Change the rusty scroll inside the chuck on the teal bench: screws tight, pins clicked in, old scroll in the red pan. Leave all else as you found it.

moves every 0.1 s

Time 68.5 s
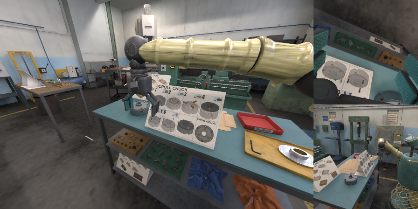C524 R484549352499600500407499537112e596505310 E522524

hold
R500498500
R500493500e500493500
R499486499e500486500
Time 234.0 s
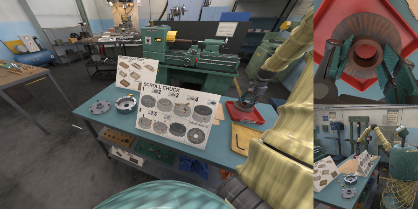C540 R655614395500600500477500597051e600476322 E480540

R498502498
hold
hold
hold
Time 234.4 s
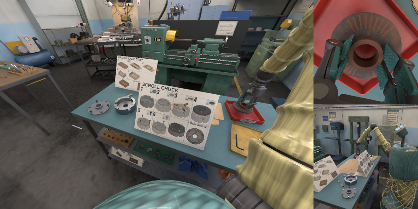C540 R653617394500600500477500597051e596476322 E480540

hold
hold
R496495498
R496495498
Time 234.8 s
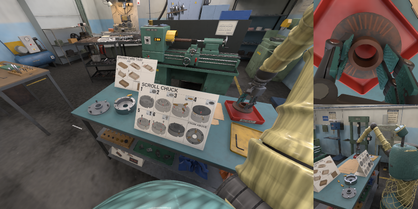C540 R652616393500600500477500597051e595475321 E480540

R496495499
hold
hold
hold
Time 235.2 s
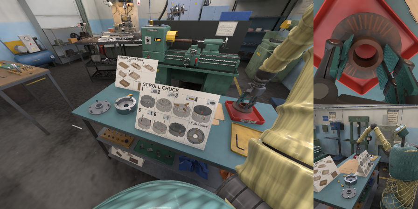C540 R653615394500600500477500597051e597475322 E480540

hold
R508507496
R514516493
R512521493
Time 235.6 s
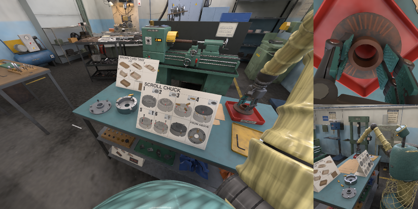C540 R657619393500600500477500597051e604478324 E480540

R505518497
R499511498
R496504497
R494499496
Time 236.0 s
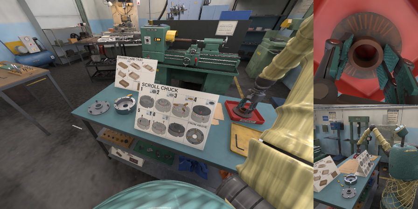C540 R656627392500600500477500597052e601481324 E480540

R493502496500500500519
hold
R497502498
hold
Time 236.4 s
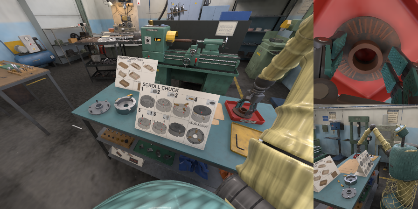C540 R656626391500600500477500597071e602481325 E480540

hold
hold
hold
hold
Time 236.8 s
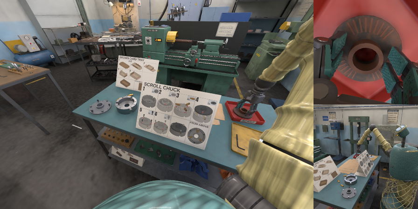C540 R659627392500600500477500597071e606483327 E480540

hold
hold
hold
R496497499
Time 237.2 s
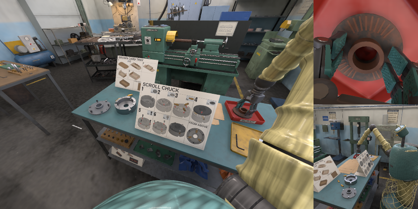C540 R657627392500600500477500597071e604482326 E480540

hold
hold
R501501500
hold
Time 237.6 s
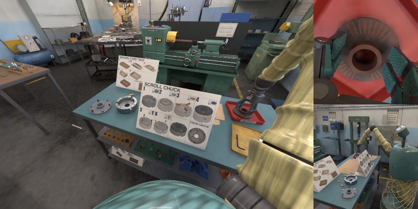C540 R658626392500600500477500597071e607482327 E480540

hold
R500487500
R498472497
R497461488e485480483
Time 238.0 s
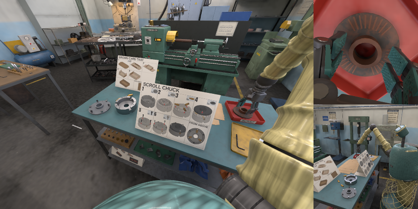C540 R657622392499600500477500597071e603479324 E480540

R497458476500499499500e474477486
R496469462500498499500e469480492
R496482451500497500500e472485496
R497493445500496500500e478491499
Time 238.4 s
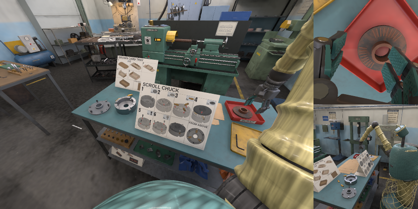C540 R656609377500600501474499597071e589469317 E480540

R501499444500496500500e481494501
R504504445499497501500e482497503
R505506447498497501500e481497504
R501503445499497500500e481497505
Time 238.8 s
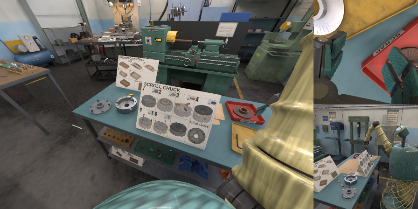C540 R658610354499600501469499595071e582466317 E480540

R497499444499497499500e485496501
R496503445499497500500e493500503
R498509449499497500500e499505508
R501518466499498500500e508507508
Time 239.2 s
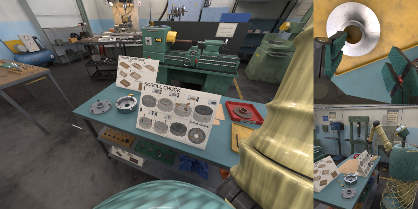C540 R659611331500600501465499593071e580465318 E480540

R502523482e515506505
R500515492
hold
hold
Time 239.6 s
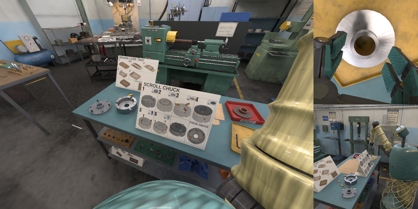C540 R658618326499600501464499593071e583466318 E480540

hold
hold
hold
R500500500
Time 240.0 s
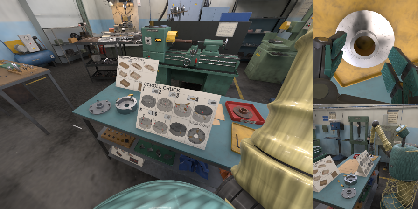C540 R658618326500600500464500593071e583467319 E480540

R501500500
R503502501
R503503501
hold
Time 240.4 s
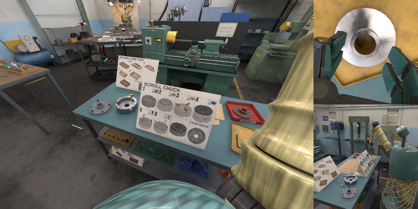C540 R660619326500600500464500593071e584467319 E480540

hold
R499500499
R497506497
R495512496
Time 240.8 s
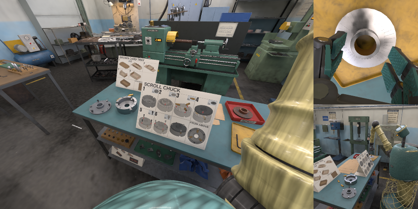C540 R659620326500600500464500593071e585467319 E480540

R496514496
R498514498
R500512500
R500509501
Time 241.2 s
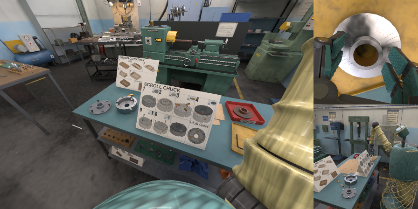C540 R658625325500600500464500593071e590469319 E480540

R499504500
hold
hold
R500499500500500500460
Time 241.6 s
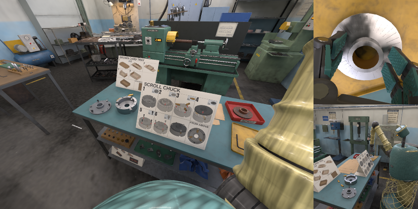C540 R658627325500600500464500593071e591470319 E480540

R500500500500500500460
R500500500500500500460
R499499500500500500460
R499499500500500500490
R499499500500500500490
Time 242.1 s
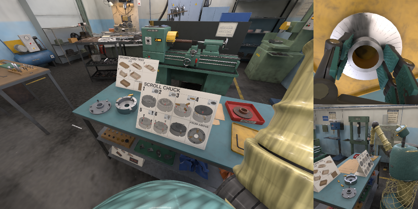C540 R658627325500600500464500593052e591470319 E480540

R499499499500500500490
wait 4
R500495500
R500489500
R500481500
R499473500
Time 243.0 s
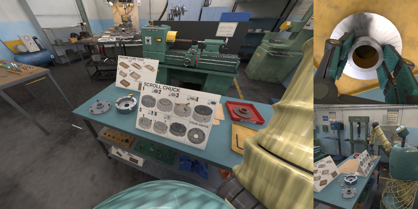C540 R658624325499600500464500593052e588468318 E480540

R497464501
R494461504500499499500
R488462513500497499500e462492500
R481467523500496500500e460494504
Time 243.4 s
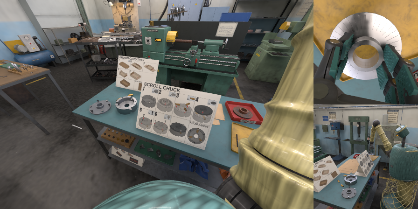C540 R656610328500600500462500593051e575464317 E480540

R474477533500495500500e460498507
R469487538500494500500
R467493540500494500500
R467495540501493500500
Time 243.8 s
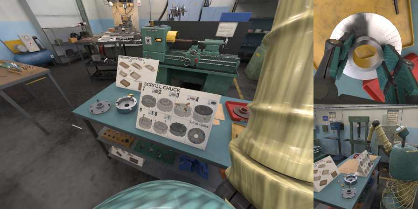C540 R644604343500600500455500589051e559463321 E480540

R466496541501493500500
R467496541500494500500e472506511
R467495541500494500500e472508511
R466496541501493500500e474507509
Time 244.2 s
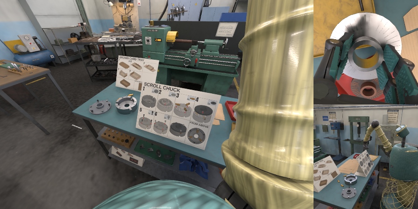C540 R629604361500600499446501584051e547466325 E480540

R466496540501493500500e476507508
R466495540501494500500e477508507
R465496540501494500500e477508506
R463496538501493500500e477508506
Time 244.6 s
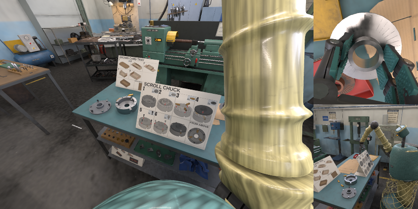C540 R615604378500600500438500579051e536469329 E480540

R461496535500493500500
R459495533500493500500
R456495530501493500500
R455495527501493500500
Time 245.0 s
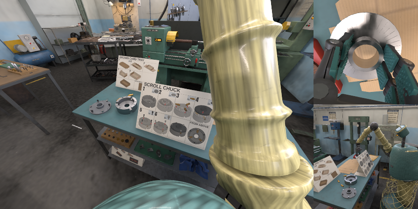C540 R599604391500600500431501573051e525472330 E480540

R454495523501494500500e472507497
R452496522501494501500e471507496
R450496520500493500500e473506494
R450495519500493500500e473506493
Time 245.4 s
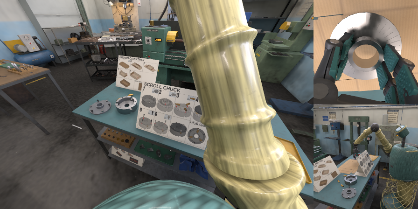C540 R576604403500600500424500565051e512475329 E480540

R451495518501494500500e473506493
R451495517501494501500e475507494
R451495518500493500500e479506494
R450496518500493500500e492500493
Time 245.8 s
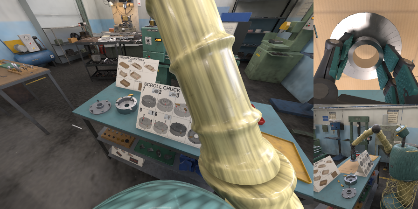C540 R555603410500600500418500557051e501479326 E480540

R450496518501494500500e497497494
R451495518501494501500e502496496
R451495518501493501500e501498498
R450495519501493501500e504499500
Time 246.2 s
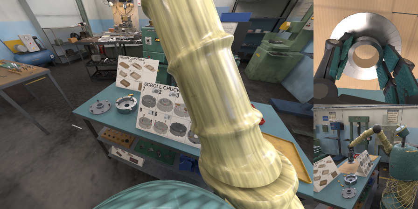C540 R536603417500600500413500550051e499478325 E480540

R450495518501494500500e498503502
R451495518500494500500e499503504
R450495517500494501500e500504506
R450496517501493501500e497506506
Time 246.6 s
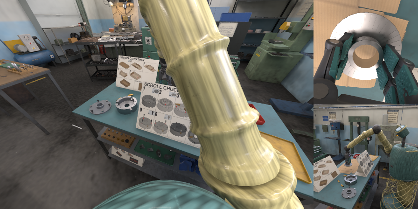C540 R512603426500600500408501540051e499480326 E480540

R450496513501493501500e499505505
R449495508501493500500e499504504
R449495502501493500500e501501502
R448495497500493501500e498501500
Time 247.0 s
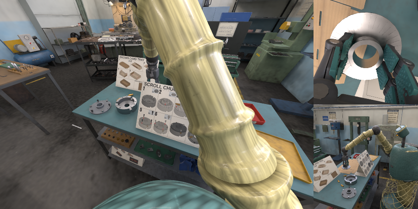C540 R492603430501600500405501531051e497482328 E480540

R449495490500493501500e500498498
R450496485500493501500e497497495
R452496479501493501500e499495493
R453495475500494501500e498494491
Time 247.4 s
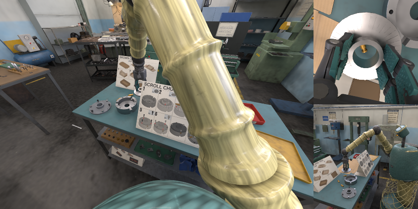C540 R468603424500600500402500520051e496481326 E480540

R456495472500494500500e501494492
R459497473500494500500e499496493
R463500476500494501500e501498498
R468502480500495501500e500499500
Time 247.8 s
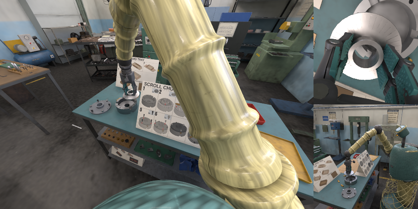C540 R450603413500600501401500511051e495479323 E480540

R477506484500497501500e496502501
R483510488500498500500e498505505
R490511492500498500500e502505509
R496509497e504504510
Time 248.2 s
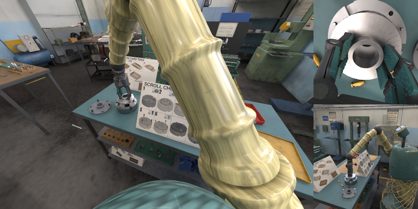C540 R442607409501600501400500508051e494481325 E480540

R499504498
R500498499
hold
hold
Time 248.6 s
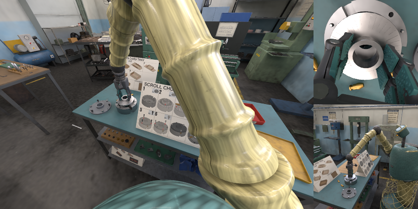C540 R442610408500600501400500507051e495482326 E480540

hold
hold
hold
R499495499
hold
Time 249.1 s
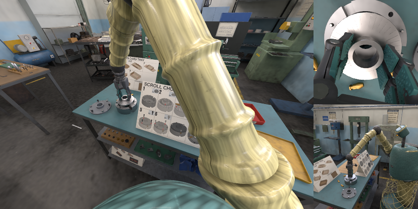C540 R441610408500600501400500507051e495482326 E480540

hold
hold
R501497499499500501500
R501498499
R502500499499500501500
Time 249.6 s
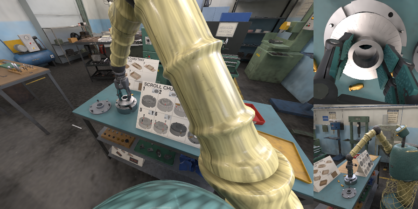C540 R442611408499600499400499507051e495482327 E480540

R501501499
R500501499
R500501499
R500502499
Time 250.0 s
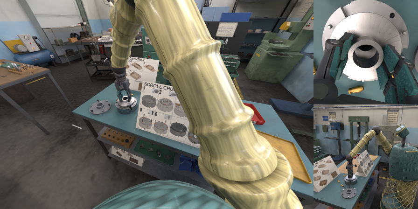C540 R442613408499600499400499507051e496483328 E480540

R500502499
R500502500
R500502500
R500502499
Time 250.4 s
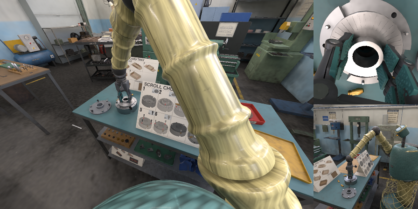C540 R442615408499600499400499507052e495484329 E480540

R500503499
R500496499
hold
hold
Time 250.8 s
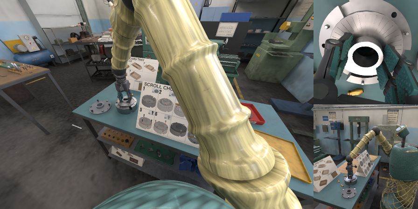C540 R442615408499600499400499507052e495484329 E480540

hold
hold
hold
R500496499502500500500
R501494498509500498500e490492482
